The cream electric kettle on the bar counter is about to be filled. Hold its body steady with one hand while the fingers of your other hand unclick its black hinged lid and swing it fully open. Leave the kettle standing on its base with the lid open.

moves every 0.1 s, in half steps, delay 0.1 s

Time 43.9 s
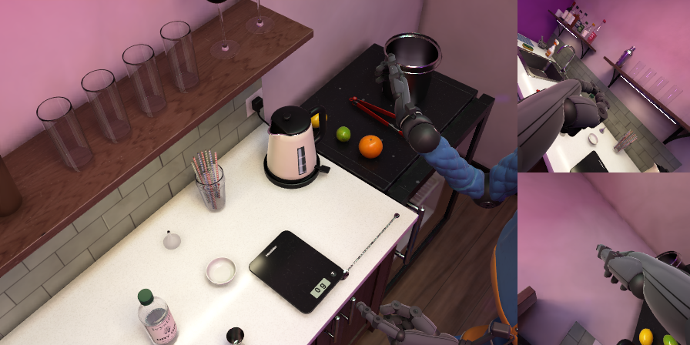C551 R559736516415500552551481584000t567595579i527581605m506585611r484579605e649791468 L550732359465515592594511534000t535422594i530390621m506460565r487462560e634790304

R489582559514468502500
R493580557507466498500
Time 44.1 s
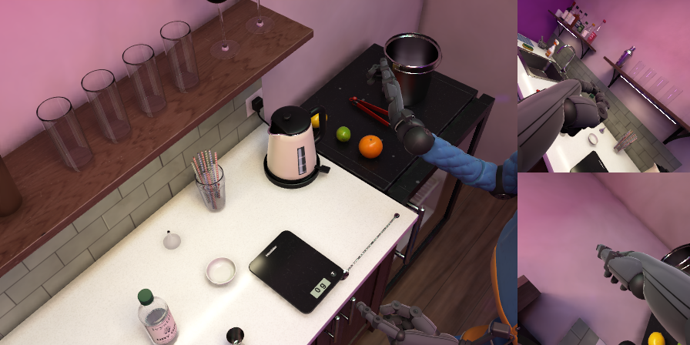C551 R556745522409496542542475587000t567595579i527581605m506585611r484579605e659790474 L550732359465515592594511534000t535422594i530390621m506460565r487462560e635790304

R498578554500466494500
R501574551494466492500e558464555
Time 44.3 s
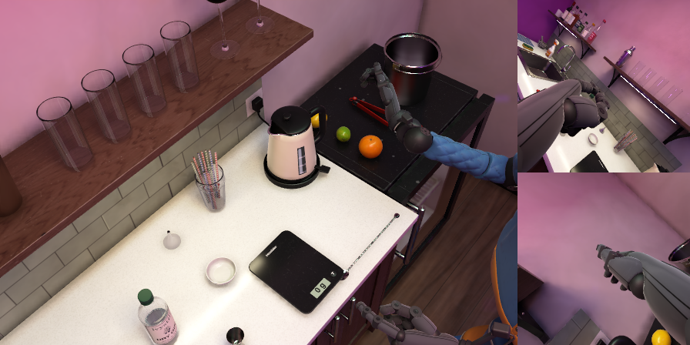C551 R555754528405496530529473592000t567595579i527581605m506585611r484579605e666787478 L550732359465515592594511534000t535422594i530390621m506460565r487462560e634790304

R503570548488468490500e550458559
R505566546482472487500
